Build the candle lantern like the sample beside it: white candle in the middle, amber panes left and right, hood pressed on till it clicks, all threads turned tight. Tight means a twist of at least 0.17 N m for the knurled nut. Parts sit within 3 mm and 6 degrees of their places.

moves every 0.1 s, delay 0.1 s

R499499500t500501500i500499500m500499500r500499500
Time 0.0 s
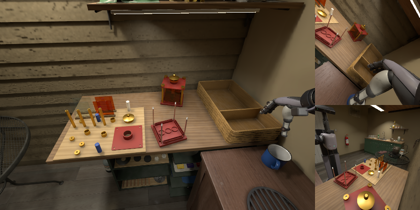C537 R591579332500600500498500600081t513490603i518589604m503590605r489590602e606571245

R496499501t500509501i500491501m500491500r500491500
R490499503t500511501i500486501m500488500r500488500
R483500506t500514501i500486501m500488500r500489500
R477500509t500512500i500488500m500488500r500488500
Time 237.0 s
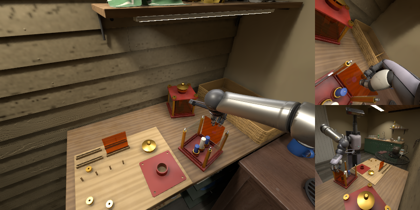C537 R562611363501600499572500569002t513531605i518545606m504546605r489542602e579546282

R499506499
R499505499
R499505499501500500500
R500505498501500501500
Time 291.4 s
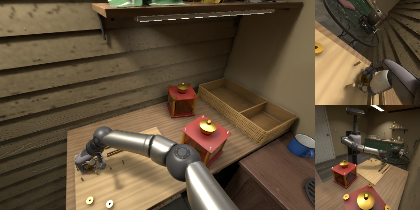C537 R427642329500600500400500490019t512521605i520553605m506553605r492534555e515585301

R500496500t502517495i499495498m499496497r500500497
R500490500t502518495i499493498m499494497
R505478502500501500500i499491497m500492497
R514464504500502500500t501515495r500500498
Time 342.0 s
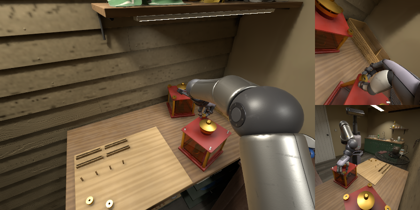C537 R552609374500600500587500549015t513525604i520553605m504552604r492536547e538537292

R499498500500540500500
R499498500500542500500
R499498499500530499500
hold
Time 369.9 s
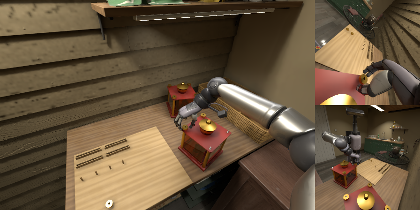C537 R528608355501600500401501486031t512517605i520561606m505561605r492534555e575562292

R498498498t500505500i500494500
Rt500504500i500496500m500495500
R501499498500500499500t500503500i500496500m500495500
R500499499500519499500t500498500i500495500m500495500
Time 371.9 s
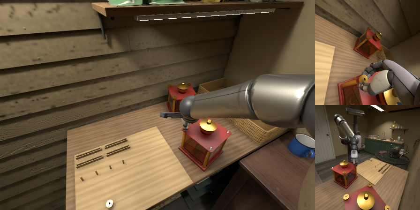C537 R529608355500600499542501591017t512524604i520552605m505554605r492535548e546522277

R499499498500552499500t500504499i500499500m500499499
R499499498500528500500t500501500i500501500m500501500r500499500
R499499498500492500500t500499500i500502500m500502500
R500499498500461500500t500497500i500503500m500503500
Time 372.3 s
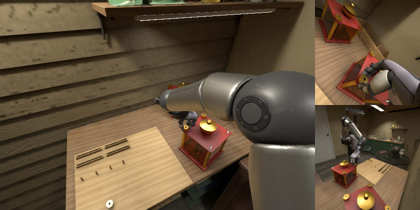C537 R529608355500600499588501547018t511523604i520553605m505555605r492536547e533526282

R500499498500440500500t500496500i500504500m500504500e542485481
R499499498500432501500t500495500i500506500m500505500r500499503
R498500499500431501500i500505500r500499505
R498500499500433501500t501498500i500504500e577516493
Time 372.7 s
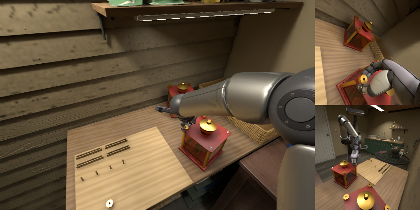C537 R529608355500600499542501591028t512518604i520558605m505560605r492534549e548522276

R498500499500436501500t501500500r500500505e586535499
R499499499500440500500e587553503
R500499500501442500500
R501498500501443500500r500500501
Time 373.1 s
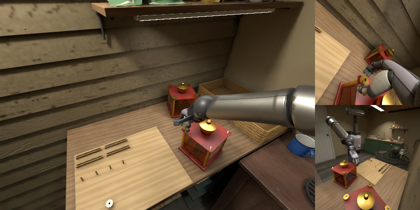C537 R527608354500600498470502595031t512518604i520561605m505561605r492534554e576536276

R502498500501441501500
R501498500500438501500
R501499499500434501500
R499499499501430501500
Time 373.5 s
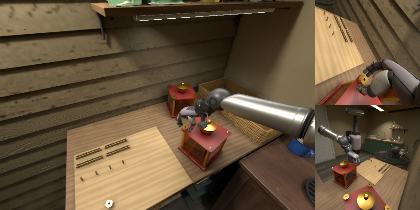C537 R528608355501600499417502556031t512518604i520561605m505561605r492534555e584555282

R498499499501429501500
R498499499501428501500
R498499499500429501500t500501500i500499500m500498500
R498499499499445501500t500505500i500495500m500495500
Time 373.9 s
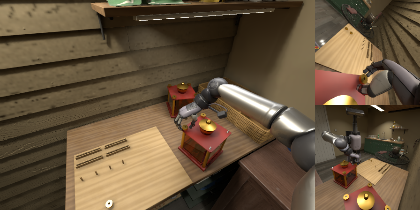C537 R528608355501600500403501477031t512518604i520561605m505561605r492534555e570562295

Rm500495500
R500499498500488500500t500504500i500496500m500495500
R501498498t500501500i500495500m500495500
Rt500499500m500495500
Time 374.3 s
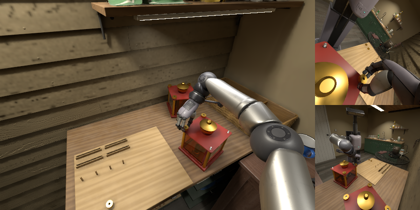C537 R528608354500600500418500443021t512522604i520556605m505555605r492534555e562564299

R499499499500501499500i500495500m500499500
Ri500495500m500500499
Rt500504499i499499499m500497498
Rt501509498i499497498m500494498r500500498
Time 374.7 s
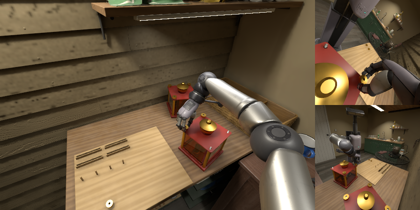C537 R528608354500600500418500443020t512521604i521552606m505554606r492534555e562564299

Ri499498499m500495499
R499499500500507500500t501508498i499496499m500494498r500500497e508502497
R499499500501527500500
R499499499501549500500r500500498
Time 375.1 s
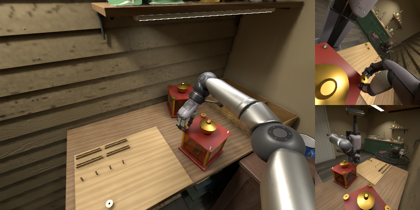C537 R528608355501600500413501451017t513523604i520553605m506553605r492534552e565564298

R499499499501564500500t500508498m499494498r500500498
R500499499500570500500t500509498i499495499r500500498e551483460
R499499500500571500500t500510497i499494498m499493497r500500498
R499499500501570501500r500500498
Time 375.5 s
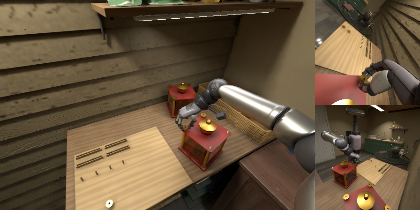C537 R528608355502600499403502524017t513524604i520553605m505553605r492534550e582558286

R499499500501566501500m500492497r500501498
R498499499501563501500
R498500499501559501500t500511498
R499500499501558500500
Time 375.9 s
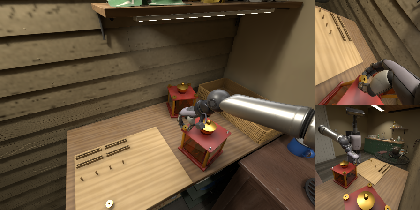C537 R528608355501600499438502579016t512523604i520551605m506552605r492535548e583548279

R500499499501558500500t501512497i500497499r500501499
R501499499500562500500
R501499499501565500500
R501499499501569499500t503511497i499496499
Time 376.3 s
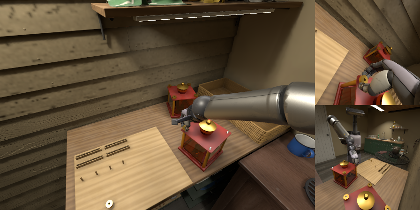C537 R528608355499600498511502599016t511524604i520552605m506553605r492536547e554523275

R501499499501571499500e427498509
R500500499501571499500t502508498i499497499m499493497
R500500498500564499500t500504499i500498500m499496499
R499500498500542499500t500502500i500499500m500499500
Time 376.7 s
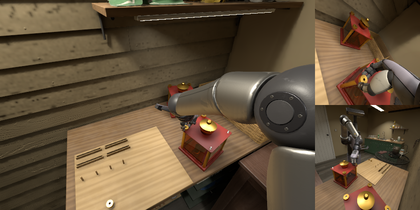C537 R529608355499600500574501568017t513523604i520552605m505553605r492536547e536522278

R498499498500514499500t499500500i500501500m501502500e493505506
R499499498500479500500t500498500i500503500m501503500
R499500498500452500500t500497500i500504500m500504500
R499500498500436501500t500495500i500506500m500506500r500500501e546485482
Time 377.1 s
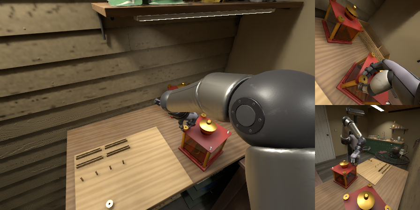C537 R529608355500600500576500565022t512521604i520555605m506556606r492536547e533524279

R499499498500431501500t500495500i500506500r500499504
R498499499500432501500t500498500r500498505
R498499499500434501500r500498505e586522497
R498500499500437500500m499501500r500499504e594543502
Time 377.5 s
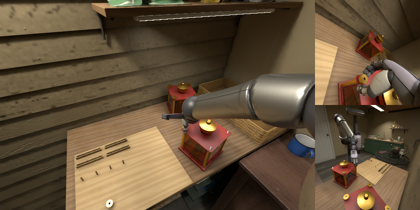C537 R528608355500600499516501599031t512517604i520560605m506561606r492534551e548522276

R499499500501440500500r500500503
R501499500501442500500
R502498500501443501500
R502498500500441500500r500500501
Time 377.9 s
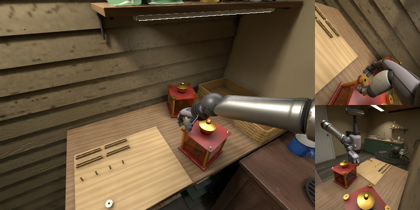C537 R527608354501600499449501586031t512517604i520561605m505562606r492534555e576537277

R502499500500437500500
R500499500500432501500
R499499499501429502500
R498499499501428502500e462526539
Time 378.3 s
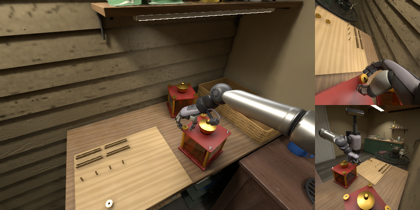C537 R528608355502600499405502531031t512517604i520561605m505562606r492534555e583555283

R498499499501428502500
R498499499500434501500t500505500i499495500m500494500
R498499498499455501500
R499498498500477500500t500505500m500494500
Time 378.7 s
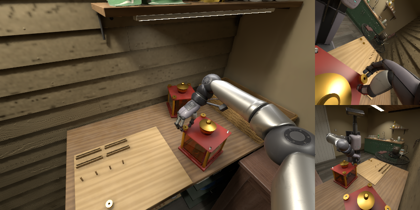C537 R528608355499600500414500448024t512521604i520557605m505557606r492534555e565564298

R500498498500493499500t500504500i500495500m500494499
R501499498501504499500t500499500m500494500
R500499499500526499500i500495500m500495500
R500499500500548499500i500497500m500500499e547491474
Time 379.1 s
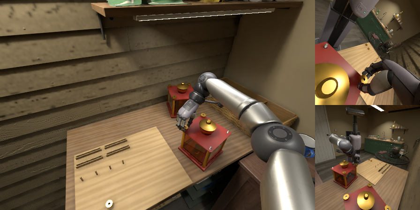C537 R528608354500600500414500449020t512521605i520553605m505553606r492534555e565564298

R500499499500563499500t501506499i500498499m500497498
R500499499501569500500t501512497i499496498m500495497r500500498
R499499500501571500500t501514497i499494498m500492497
R499499500501571501500r500500497e528472463
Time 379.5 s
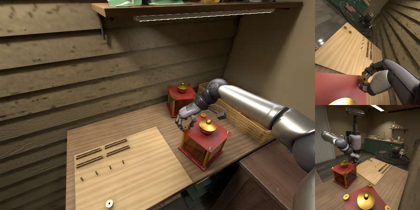C537 R528608355502600500402502522017t513524604i520553605m505554606r492534554e581558286

R499499500501568501500
R498499499501563501500r500500498
R498499499501559501500r500500498e467436483
R498499499501558500500r500500498
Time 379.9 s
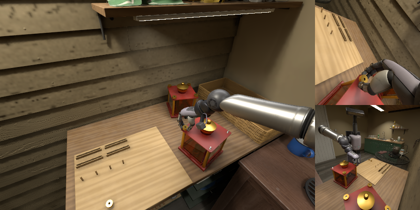C537 R528608355501600499437502578016t512524604i520552605m505554605r492534552e583548279

R499499499501558500500e421430490
R500499499501562500500t503511497r500500498
R501499499501565500500
R501499499501569500500
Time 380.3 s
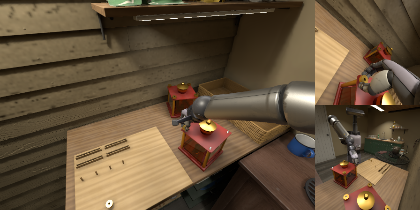C537 R528608355500600499500501600016t511524604i520552605m505554606r492534550e561526275

R500499499501570499500r500501498e426499509
R500499499501571499500
R499499498500566499500
R499499498500546499500
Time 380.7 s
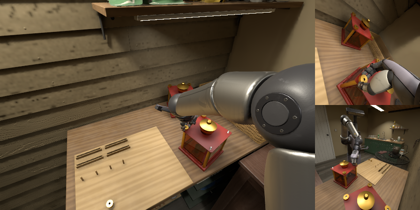C537 R529608355499600500578501562016t513524604i520552605m505553605r492535547e531524279

Rr500501499
R499499498
hold
hold
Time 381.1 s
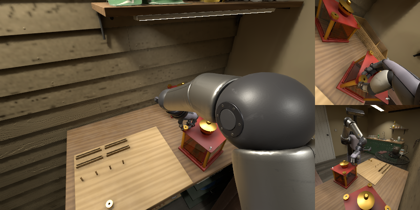C537 R528608355500600500590500545016t513524604i520552605m505553606r492536547e527526281

Rt500508498i499496499m500495498
R499499498500495500500t500502500i500499500m500498500
R499499499500476500500t500499500i500501500m500501500e516490492
R500499499500455501500t500498500i500502500m500502500
R500499499500438501500t500496500i500503500m500503500
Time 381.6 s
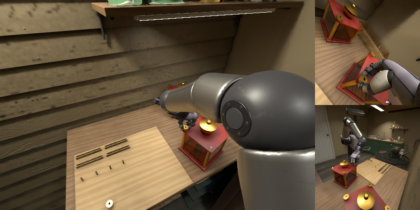C537 R529608355500600499582500557019t514523605i521553606m505555606r492536547e528525280

R499500498500432501500t500496500i500505500m500505500r500500501e558489485
R498500498500431501500t499494500i500507500m500506500r500499504
R498500498500433501500t499497500m500504499
R498499499500437501500t499499500i499503500r500499505
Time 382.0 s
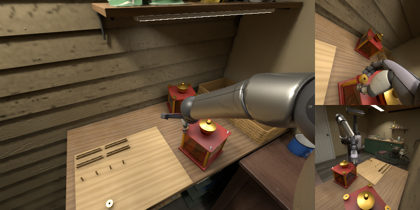C537 R528608354500600498510502599031t513517605i521560605m505561606r492535550e552522275

R499499500501440500500r500499505e596557505
R500499501501442500500
R503498501501443500500r500500503
R503498500501442501500
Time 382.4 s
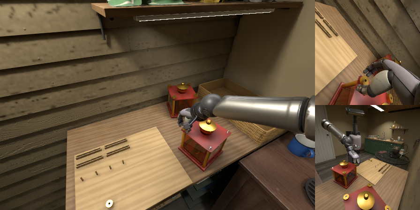C537 R527609355501600499445501584031t512517605i520561605m505561605r492534555e580542277

R502498499500438501500
R500499499500433501500
R499499499500429501500
R498499500501428502500e464528538
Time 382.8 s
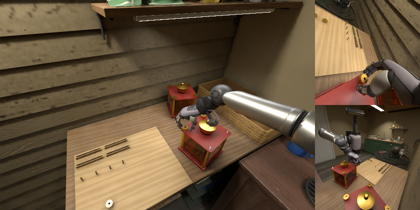C537 R528608355502600499406502535031t512517605i520561605m505561605r492534555e583555282

R498499499501428502500
R498499499500431501500t500504500i500496500m500497500
R499499498500450501500t500505500i500494500m500495500
Rt500505500
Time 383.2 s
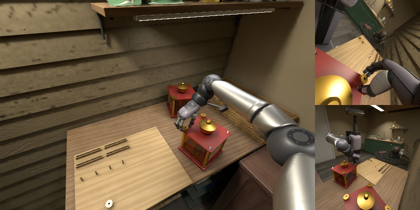C537 R528608355500600500410500456028t513519605i520559606m505560605r492534555e569563295

Rt500505500i500494500m500495500
R500498498500501499500t500505500i500494500m500495500
R500499499500521499500t500499500i500494500m500495500
R499499500500543498500t500502499i500498499m500499499
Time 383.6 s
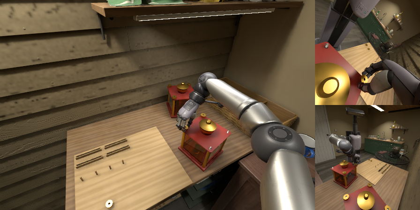C537 R528608354500600500417500444018t512523605i520553606m505555605r492534555e563564299

R500499499501561499500t501508498i499497499m500498499r500500499e556487465
R500499499501569500500t501514497i499495498m499496498r500500497
R499499499501571501500t502513497i499493498m499494498
R498499500501571501500
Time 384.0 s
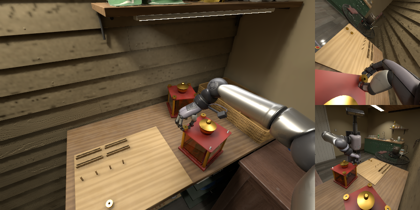C537 R528608355502600500400502508016t512525604i520553606m505555605r492534554e577560290

R498499500501568501500m500493497r500500498e514464469
R497499500501564501500r500500498
R497499499501560501500r500500498e471439482
R498500499500558501500
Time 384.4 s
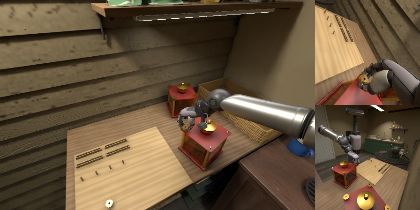C537 R528608355501600499441501581016t512524605i521552605m505554605r492534551e581544278

R499499499500558500500t502512496m500495498r500500498
R500499499500561500500
R500499500501564499500e400457496
R501499500501568499500t504511497i498494498r500501498
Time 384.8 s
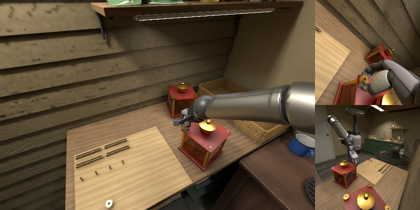C537 R528608354500600498496502600016t511525604i521552605m505555605r492534549e562526275

R501499500501570499500
R500499500501571499500e436509513
R500499499501569499500t502509497i499494498m500496498
R499499498500550499500t500504499i500498499m500499499
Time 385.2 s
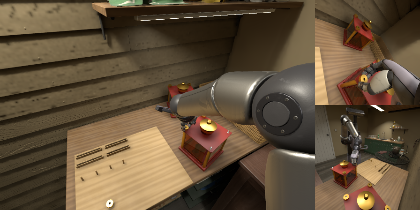C537 R529608355499600499569501572016t513524604i520552605m505554605r492535547e535522277

R499499498500524499500t499500500i500501500m500501500r500500501
R499499498500488500500t499499500i500503500m500503500e507495497
R500499499500459500500t500498500i500504500m500504500
R499499499500439501500t500497500i500504500m500505500e543483483
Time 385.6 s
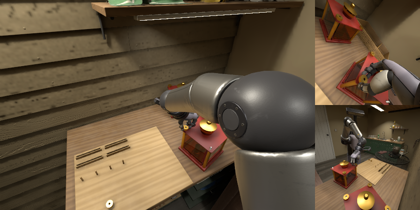C537 R529608355500600500583500555020t512522604i521554605m505556605r492535548e527525280

R499500498500432501500t500495500i500507500r500499503
R498500498500431501500t500495500r500499504
R498500498500433501500t500497500r500499505e586514497
R498499499500436500500t500499500i499501500m500501501r500499504
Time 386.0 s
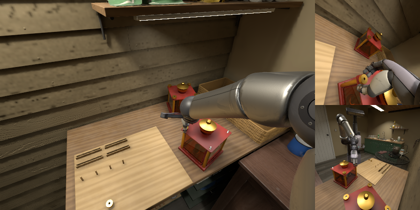C537 R528608355500600499522501598031t512517605i521561605m505560605r492534551e543521275

R499500500500440500500r500500503e601556506
R501499500501442500500
R502498501501443501500
R503498500501442501500
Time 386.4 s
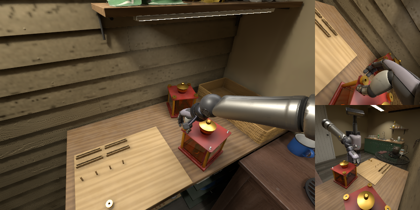C537 R527609354501600499454502589032t512517604i520561605m505561606r492534555e574535277

R502498500500438501500
R501499499500433501500
R499499499501430501500
R498499499501428502500
